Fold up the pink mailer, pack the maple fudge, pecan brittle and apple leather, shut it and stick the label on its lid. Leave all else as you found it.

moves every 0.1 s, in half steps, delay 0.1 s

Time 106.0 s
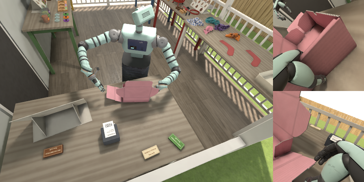C552 R443726432547588503537484409039t513512605i518563605m503564605e390686520 L545753436500600500600500509007t512464604i518445604m504443604e612720492

Rt500502500i500500499m500499500
R495518498503502496500t500504500i500498500m500499500e502504499 Lt501491497i500503500m500501501
R484550495505506488500t500501500i500502500m500501500
R482576496506508486500 Li500503499m500501500
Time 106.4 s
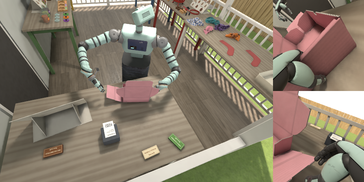C552 R441731431551586504534484407035t513515605i518562605m503563605e391689520 L545753436500600500600500509006t512463604i518445605m504443605e612720492

R492592497506508486500
R513580500502504490500
R539546502498498496500 Lt502491497
R550506506493492499500
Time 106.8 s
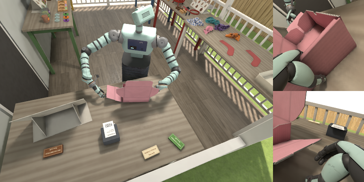C552 R443747431557582505531484406036t513515605i518564605m503564605e394699520 L545753436500600500600500509006t512463604i518445604m504444604e612720492

R547470505487484500500
R541454506484476499500
R540456504481472498500 Li499504499
R538460505479472499500
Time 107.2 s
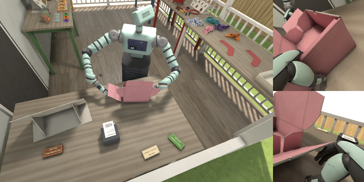C552 R454740432557582504546473415036t513515605i518564605m503564605e396702517 L545753436500600500600500509006t513463604i518445604m504444604e612720492

R538460503479472499500
R536460504480470497500
R533464503480470497500e518502478
R533468503481472498500
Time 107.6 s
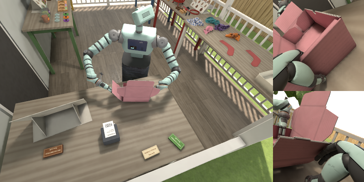C552 R461732432557582504561461431036t513515605i518564605m503564605e399703515 L545753436500600500600500509006t513463604i517445604m504444604e612720492

R535470503479470499500
R533474503479470499500
R533476503479472499500
R533480503480472501500 L501504502
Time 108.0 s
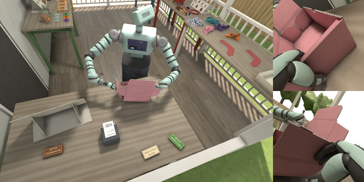C552 R468726433557582504574452453036t513515605i518564605m503564605e403704509 L545753436499600500600501509006t512463604i517445604m504444604e612720492

R532484502481470503500
R534486501481470503500e537506468
R536488500480472505500e539506467
R538494501481472512500
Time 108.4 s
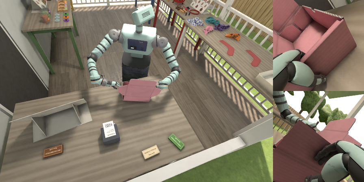C552 R477723433553584504584448482036t513515605i518564605m503563605e412705501 L545753436499600500600501509006t512463604i517445604m504444604e612720492

R541498502483474515500
R544508502488478520500
R545522504490484525500
R536536504493490521500 Lt501490496
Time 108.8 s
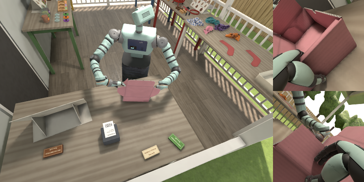C552 R485726433540592503592460502034t513515605i518561605m503563605e419702494 L545753436499600500600501509006t513463604i517445604m504444604e612720492

R520548503497496513500
R508556503500500509500i500504501
R501558502500502513500 Lm500501500
R500548500497500517500
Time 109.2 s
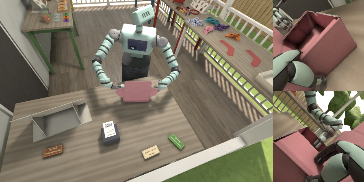C552 R488738433531595503595469504038t513514605i518564606m503565605e423705494 L545753436501600500600499509006t512464604i517446604m504444604e612720491

R500530500498500514500i500499500
R497518499500500513500
R496516500498500514500
R496516500497500513500
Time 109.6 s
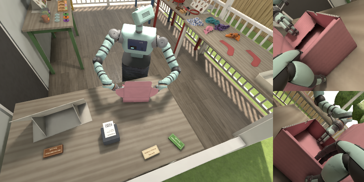C552 R487743433521598501598479505037t513515605i518564606m503565605e424705493 L545753436501600500600499509006t512464604i517446604m504444604e612720491

R496516500499500512500m500498501
R496516500500500513500
R497516499498500514500i500498499
R497516499497500513500
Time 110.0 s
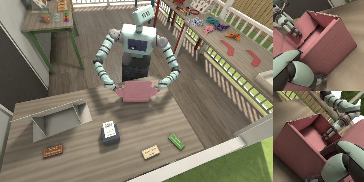C552 R486747432511599501599489505037t513515605i518564606m503565606e425704492 L545753436501600500600499509006t512464604i517446604m504444604e612720491

R498514501499500512500
R496514500500498513500m501498499
R496514500500498513500
R496510500498500510500i500498500
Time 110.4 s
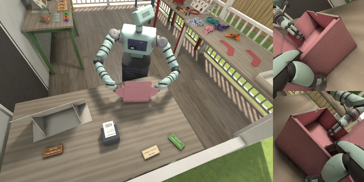C552 R485750432502600500600498506037t513515605i518565605m504565606e427703491 L545753436501600500600499509006t512463604i517446604m504444604e612720491

R489504501m500497499
R484500499
R482502500i500495500m499495499
R484502499i500494500m499494499
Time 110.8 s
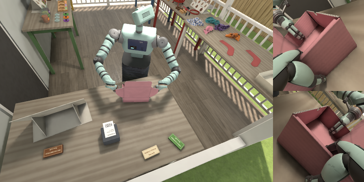C552 R484750432501600500600499506041t513515605i518568605m504568605e426703491 L545753436501600500600499509006t512463604i517446604m504444604e612720491

R484502499i500492500m499491499
R482502500i500490500
R481502498i500488499m500488498
R481504498i500486499m500486498
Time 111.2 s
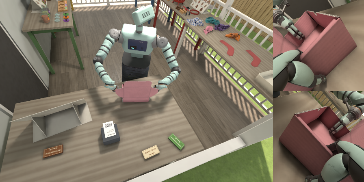C552 R482749432501600500600499507044t513515605i518571606m503571606e425703491 L545753436502600500600498509005t512463604i517445604m504444604e612720491

Ri500484498m501484497
R491504500i500483498m501483497
R500504500i499481497m500481496
R505504502i499481497m500481496
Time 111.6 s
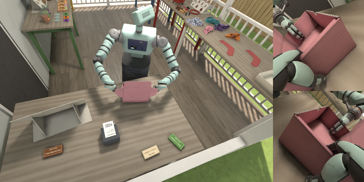C552 R483750432501600500600499506040t513515605i518567606m504568606e426703491 L544753436502600500600498509005t512462604i517445604m504444604e611720491

R508502503i499483497m500483496
R505502502i500485497m500485496
hold
Ri500491498m500491497
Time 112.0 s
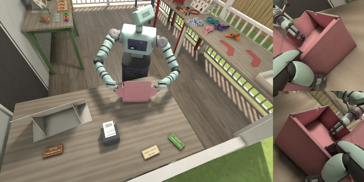C552 R485750432501600500600499506031t513515605i518558604m503559604e427703491 L544753436502600500600498509005t512462604i517445604m504444604e612720491

Ri500493499m501493497
Ri500494499m501494498
R493504499t500506500i500500501m500498500
R496510500i500502501m500501501
R496510502t500507500
R496508500t500506500m500500501 Lt501491497
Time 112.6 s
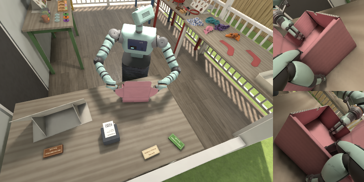C552 R485751432501600500600499506029t513519605i518561606m503561605e427704491 L544753436502600500600498509006t512463604i517445604m504444604e612720491

R496506500t500506500m500499500
R498508501t500505500m500499500
R498514501t500505500 Li501504499
R496518502t500502499i500497499
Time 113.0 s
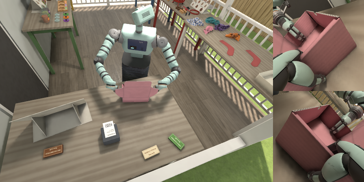C552 R485752432501600500600499506026t513525605i518563606m504563606e427704491 L544753436502600500600498509006t512463604i517445604m504444604e612720491

R496518502t500505498i500493499m500496499 L501502502
R498518501t501509497i499490499m500494499 L496500504t501491496
R496520502t501511497i499490499 L494498505
hold
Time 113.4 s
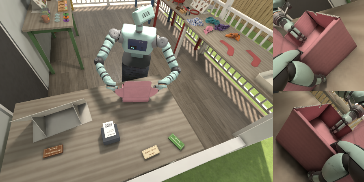C552 R486753432501600500600499506026t513524605i518563605m504562605e428705491 L544752436502600500600498509006t512464604i518446604m504444604e612720491

R496514500 Lt502489496
R496504500 L496498500
R496498500
hold
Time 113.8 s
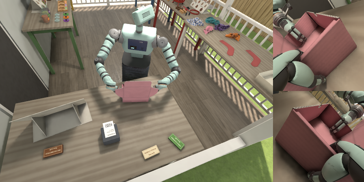C552 R485753432501600500600499506025t513524605i518562605m503562605e427705491 L544752436501600500600499509006t512464604i518446604m504444604e612720491

hold
Lt502489496
hold
R499494503t501506498i500496499m500498499 L499500503
R499486503t500501500i500500501m500499500 L499504503i499503500
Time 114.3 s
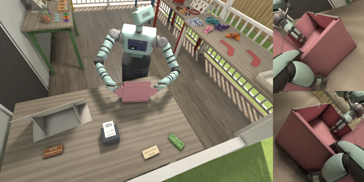C552 R485752432500600500600500506025t512524605i517562606m503562605e427704491 L543752436501600500600499509006t512464604i518446604m504444604e612720491

R499484503t500499500i500501500m500501500
Rt500499500i500502500m500502500
R498496501t500498500i500502500m500503500
R493498499t500497500i500503500m500503500 Lt503490496
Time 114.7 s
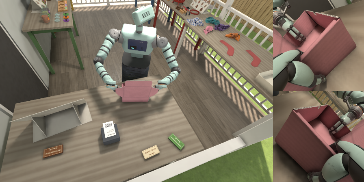C552 R485750432500600500600500506030t512522605i518564606m503564605e427703491 L543753436500600500600500509006t512463604i518446605m504444604e612720491

R488498499t500496500i500504500m500504500
R487498502t500497500i500503499
R487498502
R488498499 L501504502
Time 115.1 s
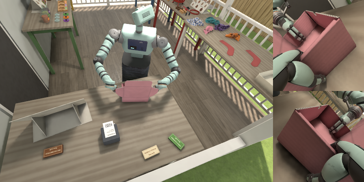C552 R483750432500600500600500506038t512519605i518569606m503570605e426703491 L543753436500600500600500509005t512463604i518445605m504444604e612720491

R487498500i499497500
R484500499i499495500m500496499
R484500499i499493500m500494499 Li500505499m500502500
Ri500491500m500492499
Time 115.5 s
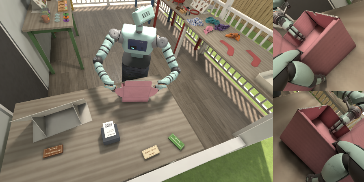C552 R481750432501600500600499506044t512518605i517574605m503574606e425703492 L543752436500600500600500509005t512462604i518445605m504443604e611720491

R496500502i500489500m500490499
R508500503i500488500m501489499
R515500504i500488499m501488498e506494495
R519500502i500489499
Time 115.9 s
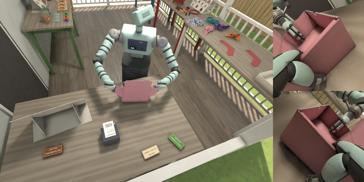C552 R482750432500600500600500506039t512518605i517569606m503569605e425703491 L543752436500600500600500509005t512462604i518444605m504444605e611720491

R516498501m500493499
R508498503
Ri500499500m500503501
Ri500501500m500505501
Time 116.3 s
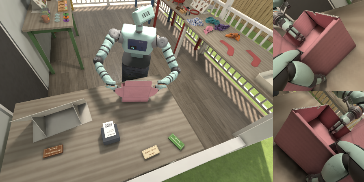C552 R484750432500600500600500506031t512518605i517561605m504562604e426702491 L543752436500600500600500509005t512462604i518445605m504444605e611720491

Ri500502501m500506501
Ri500502501m500502501
R501502502t500506499i500499500m500495500
R503508501i500499500m500495500
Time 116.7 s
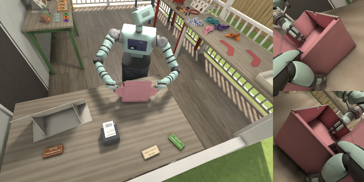C552 R484750432500600500600500506035t512518605i517565606m504567605e426703491 L543752436500600500600500509005t512462604i518445605m504444605e611720491

R503508501m500495500
Rt501501500i500499500m499500500
R501502502t501505499i500496499m500499499
R501506502t501509498i500494499m500498499
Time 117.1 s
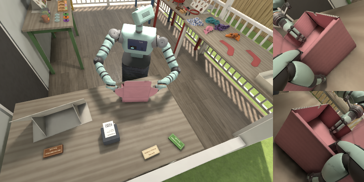C552 R485751432500600500600500506029t512521604i517564606m504563606e427703491 L543753436500600500600500509005t512463604i518446605m504444605e611720491

R500510500t501510497i500493499m500497499
R500512500m500497499
R501514502 L503502501
R501518502m500497500 L503500501
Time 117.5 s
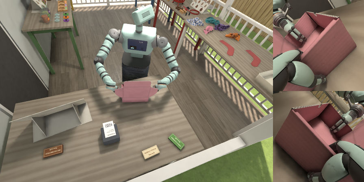C552 R485753432501600500600499506027t513523604i518562605m504562604e427704491 L543752436501600500600499509005t512464604i518446605m504445605e611720491

R498518501t501510498 L501498502
R498518501 Li500505498
R498512501 L502500499
R499502503
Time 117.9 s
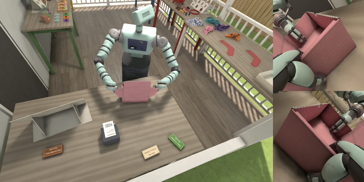C552 R485753432502600500600498506027t513522604i518561605m504562605e428704491 L543752437501600500600499509005t512463604i518446605m504445605e611720491

R499498503
hold
hold
R499488503t501506498i500495499 L501502502
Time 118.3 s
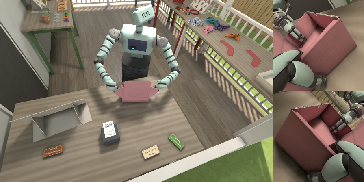C552 R485753432501600500600499506026t513523604i518562605m504562605e427704491 L543752436501600500600499509005t513464604i518446604m504445605e612720491

R498482501t500502500i500498500m500499500 L501504502
R500486500t500499500i500501500m500501500
Rt500498500i500501500m500501500
R494498501t500498500i500502500m500502500
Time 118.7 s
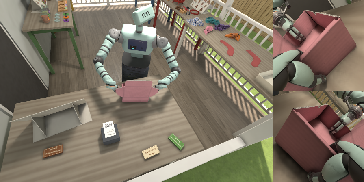C552 R485750432500600500600500506028t513522604i518563605m504564605e427703491 L544753436500600500600500509005t513463604i518446604m504445605e612720492

R489498501t500498500i500502500m500502500
R489498501t500498500
R487498502
R487500500m500498499
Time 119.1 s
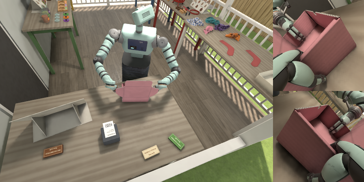C552 R483750432500600500600500506035t513521604i518568606m503568606e426703491 L543753436500600500600500509005t513463604i518446604m504445605e612720492

R487500500i500496499
R480500501i500494499m500495498
R475500499i499492499m500493498
R479500499i499490499m500490498
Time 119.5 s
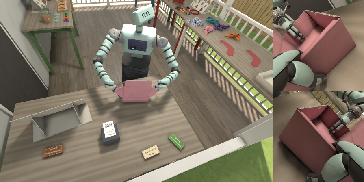C552 R481750432501600500600499506040t513520604i518573605m503573606e424702492 L543753436500600500600500509005t513462604i518444605m504443605e611720491

R487500500i499487499m500488498 L505504502t502492497i499507498
R501500502i500486499m500486498 L505504502
R514500502i500485499m501486498
R521500503i500486499m501487498
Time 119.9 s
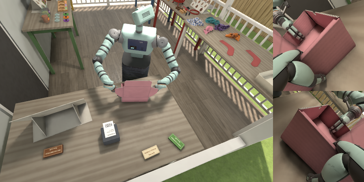C552 R481750432500600500600500506037t513520604i518569605m503569605e425703491 L543753436501600500600499509005t513462604i518444604m504443605e611720491

R521500503i500489499m500490498
R513500503
Ri500497500m500498500
R501498502i499500500m500503501
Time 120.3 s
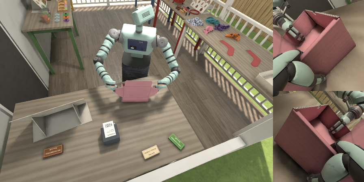C552 R484750432500600500600500506026t513520604i518558604m504558603e426703491 L543753436500600500600500509005t513462604i518445604m504444605e611720491

Ri499502500m500505501 L503504501500498500500
Ri500503500m500506501
Ri500504501m500504501
Ri500503501m500501501
